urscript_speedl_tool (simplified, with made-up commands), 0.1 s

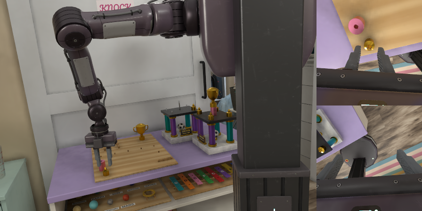R 494 124 1095, 0 100 0, 99 0 -12, 110. L -249 399 907, 0 100 0, 100 0 -6, 34. Base. Camera 459, -2 21 98, 100 9 0

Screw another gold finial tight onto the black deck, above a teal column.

right: speedl(in_tool([0.000, 0.000, 0.000, 0.00, 0.00, 0.00]), a=5)
right: rq_move(0)
left: speedl(in_tool([0.004, 0.007, 0.098, 0.00, 0.00, 0.00]), a=5)
left: rq_move(177)
set_base([0.000, 0.000, 0.00])
